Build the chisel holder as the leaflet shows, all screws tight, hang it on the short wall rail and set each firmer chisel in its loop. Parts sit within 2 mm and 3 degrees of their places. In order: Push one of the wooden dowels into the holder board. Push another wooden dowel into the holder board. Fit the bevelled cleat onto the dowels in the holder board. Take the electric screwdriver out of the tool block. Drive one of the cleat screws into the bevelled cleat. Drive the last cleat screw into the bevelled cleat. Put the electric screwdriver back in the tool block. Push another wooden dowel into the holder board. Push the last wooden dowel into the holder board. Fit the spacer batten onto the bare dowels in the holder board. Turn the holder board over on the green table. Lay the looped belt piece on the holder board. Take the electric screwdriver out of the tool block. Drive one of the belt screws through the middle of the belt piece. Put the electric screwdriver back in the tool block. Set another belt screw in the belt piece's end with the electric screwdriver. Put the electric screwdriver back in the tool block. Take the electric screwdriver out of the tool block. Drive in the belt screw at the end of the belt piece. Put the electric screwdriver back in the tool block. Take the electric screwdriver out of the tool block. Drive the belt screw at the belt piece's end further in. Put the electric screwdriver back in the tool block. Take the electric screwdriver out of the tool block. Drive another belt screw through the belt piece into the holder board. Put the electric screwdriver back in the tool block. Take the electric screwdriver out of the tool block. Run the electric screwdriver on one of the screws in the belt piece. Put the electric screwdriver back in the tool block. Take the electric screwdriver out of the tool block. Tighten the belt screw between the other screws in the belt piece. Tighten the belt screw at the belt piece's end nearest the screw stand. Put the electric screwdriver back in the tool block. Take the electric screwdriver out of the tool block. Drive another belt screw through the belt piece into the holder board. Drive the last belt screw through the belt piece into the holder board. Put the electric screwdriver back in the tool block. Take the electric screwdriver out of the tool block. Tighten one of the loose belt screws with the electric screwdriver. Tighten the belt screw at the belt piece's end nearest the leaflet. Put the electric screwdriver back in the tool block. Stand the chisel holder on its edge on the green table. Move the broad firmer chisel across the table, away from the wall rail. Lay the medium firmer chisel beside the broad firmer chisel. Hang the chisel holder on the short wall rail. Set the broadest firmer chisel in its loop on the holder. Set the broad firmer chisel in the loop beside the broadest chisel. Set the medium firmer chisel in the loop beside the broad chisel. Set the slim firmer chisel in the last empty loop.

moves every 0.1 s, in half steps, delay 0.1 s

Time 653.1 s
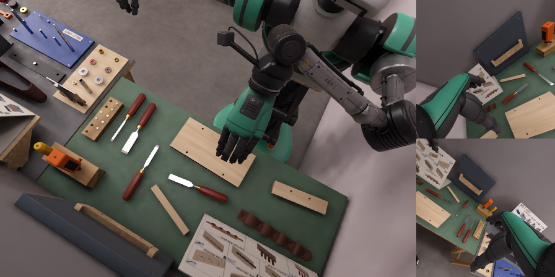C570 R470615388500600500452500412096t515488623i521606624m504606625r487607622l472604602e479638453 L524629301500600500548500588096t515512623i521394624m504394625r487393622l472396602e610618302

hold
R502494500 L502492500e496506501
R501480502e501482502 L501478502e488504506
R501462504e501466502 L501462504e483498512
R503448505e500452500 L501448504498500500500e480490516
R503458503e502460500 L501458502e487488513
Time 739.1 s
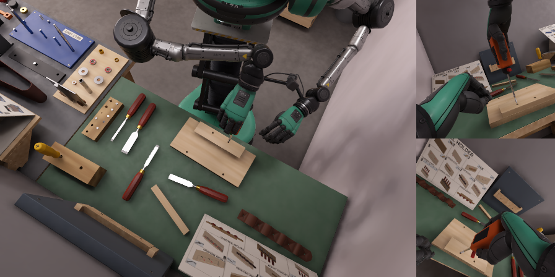C570 R533672323497600491451490413036t514515624i519566625m503566625r486563621l472561609e463631366 L560695326435569470537564567000t513451621i522451625m503451624r487449622l472447610e649653419

hold
hold
hold
R500502502e498494500
R500506502e499488498
R500508500e499486498
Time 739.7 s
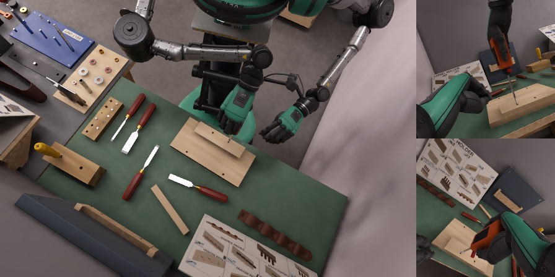C570 R533673323497600491451491413036t514515624i519566625m503566625r486563621l472561609e462630366 L560695326435569470537564567000t513451621i522451625m503451624r487449622l472447610e649653419

R500508500e500488498
Re498492500
R500500502
hold
hold
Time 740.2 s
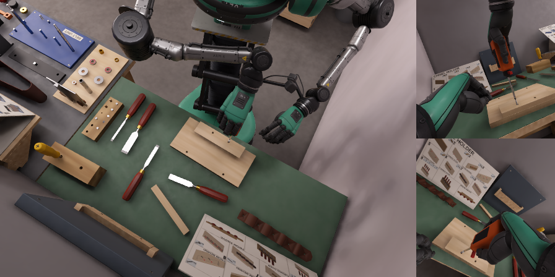C570 R533674323497600491451491413036t514515624i519566625m503566625r486563621l472561609e462628366 L560695326435569470537564567000t513451621i522451625m503451624r487449622l472447610e649653419

R500504500
R500510500
R500512500
R500510500
R500506500
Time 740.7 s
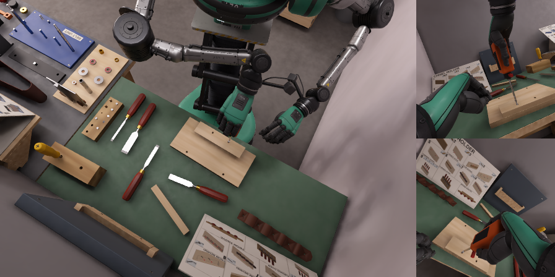C570 R533677323497600491451491413036t514515624i519566625m503566625r486563621l472561609e462629366 L560695326435569470537564567000t513451621i522451625m503451624r487449622l472447610e649653420

hold
hold
hold
R500500502
R500502502
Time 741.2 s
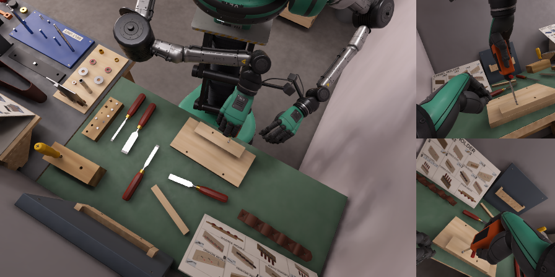C570 R533677323497600491451491413036t514515624i519566625m503566625r486563621l472561609e462630366 L560695326435569470537564567000t513451621i522451625m503451624r487449622l472447610e649653420

hold
R500500500
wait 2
R500502500
R500504500
R500506500
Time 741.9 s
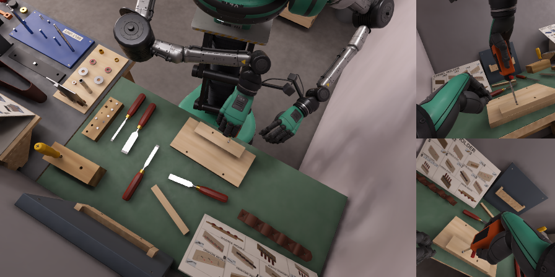C570 R533678323497600491451491413036t514515624i519566625m503566625r486563621l472561609e462630366 L560695326435569470537564567000t513451621i522451625m503451624r487449622l472447610e649653420

R500508500
hold
R498510500m502483492r501494498
R498512500
R498512501
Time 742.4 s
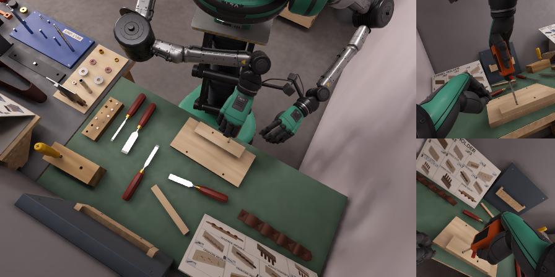C570 R533678322498600490452490413036t513515624i519565625m504566625r486563621l472561609e463630366 L560695326435569470537564567000t513451621i522451625m503451624r487449622l472447610e649653420

R498514501
R498516501
R498520500
R498524500
R498528501t507542486i500476491m500487495r502495499
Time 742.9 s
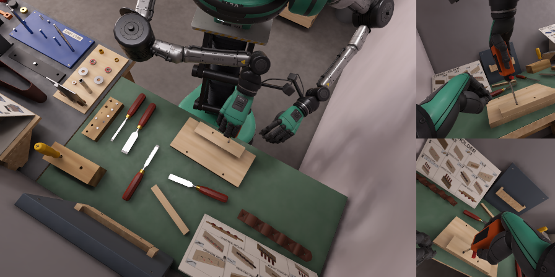C570 R533678322498599490452490413036t512515624i520565625m505567625r486563621l472561609e462631366 L560695326435569470537564567000t513451621i522451625m503451624r487449622l472447610e649653420

R498532501
R498534501
R498538500
hold
hold
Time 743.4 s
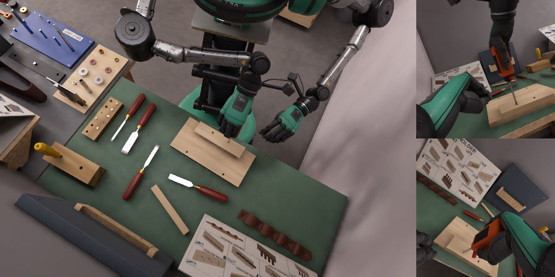C570 R533679323498599490452490413036t512516624i519566625m505567625r487564622l472561609e463631366 L560695326435569470537564567000t513451621i522451625m503451624r487449622l472447610e649653420

hold
hold
R496534501
hold
hold
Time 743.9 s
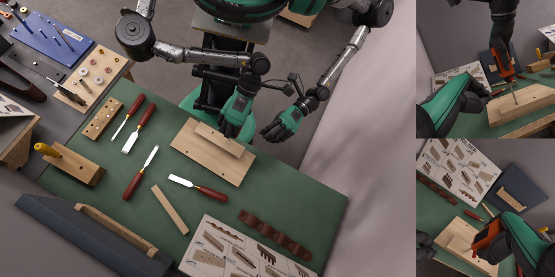C570 R533680323498599490452490413036t512516624i519566625m505567625r487564622l472561609e463631366 L560695326435569470537564567000t513451621i522451625m503451624r487449622l472447610e649653420

hold
hold
hold
hold
hold
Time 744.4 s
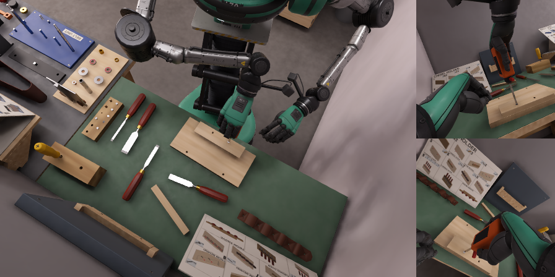C570 R533680323498599490452490413036t512516624i519566625m505567625r487564622l472561609e463632366 L560695326435569470537564567000t513451621i522451625m503451624r487449622l472447610e649653420

hold
hold
hold
hold
R496516501e500500500
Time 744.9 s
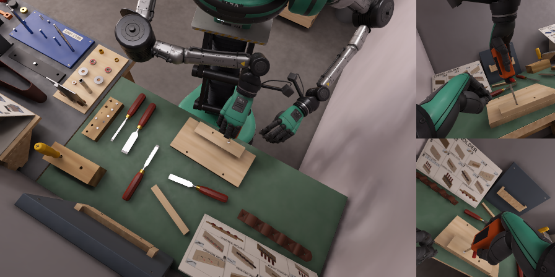C570 R533680323498599490452490413036t512516624i519566625m505567625r487564622l472561609e463632366 L560695326435569470537564567000t513451621i522451625m503451624r487449622l472447610e649653420

R496506501e502496499
R496498499e502496499
R498488500e502494499
R498470501t506541487e500488498
R500460502e503482497
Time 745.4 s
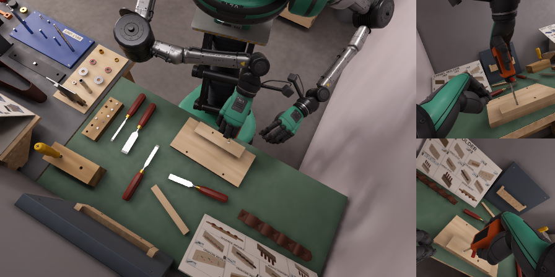C570 R533679323498600491452491413036t514516624i519566626m505567625r487564622l472561609e462631366 L560695325435569470537564567000t513451621i522451625m503451624r487449622l472447610e649653419

R500470500
hold
R500496500t502541486r501494498
hold
R493498503t501541486m500486495 L503498507
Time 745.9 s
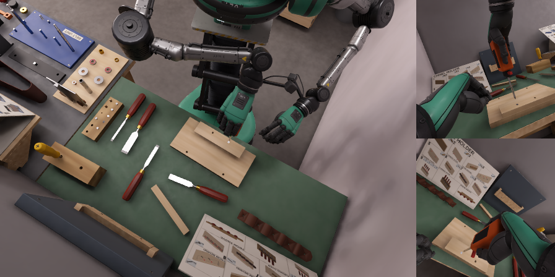C570 R533674323497600491451491413036t513516624i519566626m505567625r487564622l472561609e462628366 L560695326435569470537564567000t513451621i522451625m503451624r487449622l472447610e649653419

R457498509 L520488537e497486551
R417496514 L539480573e493466593
R393494518 L546476593e486450614
R390496522t501541487 L540478591e480446606
R393498520 L503490575
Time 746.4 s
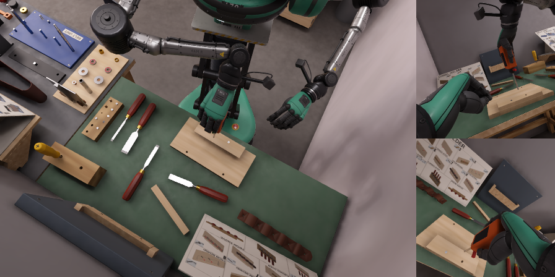C570 R516674325498599490451490413036t512516624i519566626m504567626r486564622l472561609e449628370 L568691340435570470537564567000t513451621i522451625m503451624r487449622l472447610e647647435

R395500519 L461504553
R396498517e412488570 L423508531
R394496516e418486578 L402504516
R394496516t501541487e423484585 L393500510
R393498518e429484594 L393498510
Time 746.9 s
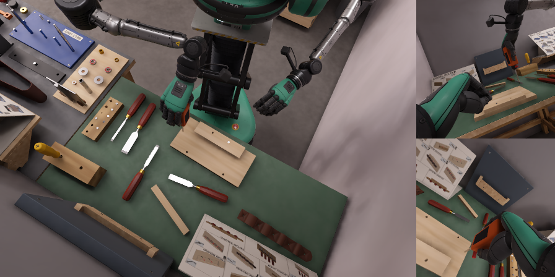C570 R488674330498600490451490413036t511516624i519566626m504568626r486564622l472561609e424625388 L553691350435569470537564567000t513451621i522451625m503451624r487449622l472447610e644647443

R395496521e438486601 L393498508
R395494521e447484605 L394498506
R395496519e457484605 L393500508
R393496518 L393498510500500500500
R393496518 L394498513
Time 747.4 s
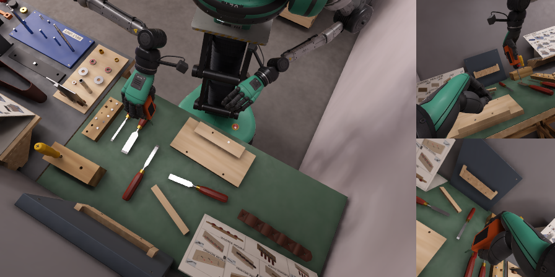C570 R460674335497600491452491413036t510516624i519566626m504568626r486565622l472561609e409621414 L525691352435569469537564567000t513451621i522451625m503451624r487449622l472447610e639663427

R393496518 L394500516
R393496518 L394500523
R395498519 L397500528
R393498518 L399500536
R394496516 L409498540e413530519
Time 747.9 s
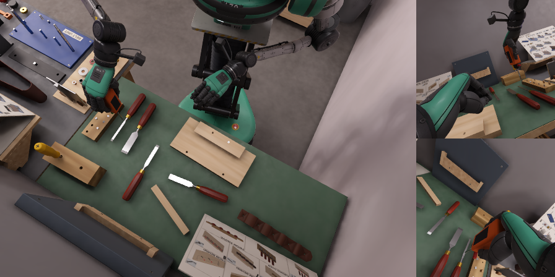C570 R432674340498600491452491413036t510516623i519566626m504568626r486565622l472561609e406619440 L498691358435569469537564567000t513451621i522451625m503451624r487449622l472447610e619681421

R394496516500502502500 L442496530e448516511
R399500518 L479498512e481504502
R423512515
R449522509 L502500499
R476518505
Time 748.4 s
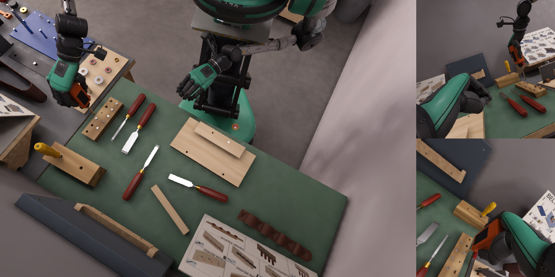C570 R408675345497600491451491413036t509516623i519566626m504568626r486565622l472561609e407616454 L487691363435569469537564567000t513451621i522451625m503451624r487449622l472447610e607685424

Rt502541487
hold
R502498500
hold
hold
R502504500497500495500
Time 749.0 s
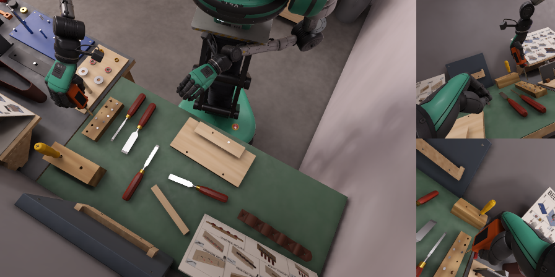C570 R406677345497600491451490413036t508516623i519565626m504568626r486565622l472561609e408616454 L488691363435569470537564567000t513451621i522451625m503451624r487449622l472447610e607685424

R502508500494500490500
R501506502
hold
hold
hold
